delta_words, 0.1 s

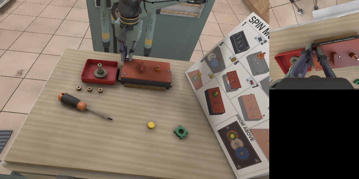R 2 435 525, 0 100 1, 96 0 -28, 14. Base. Camera 516, 5 78 63, 100 -7 0

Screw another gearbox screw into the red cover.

R left 3 ccw 30
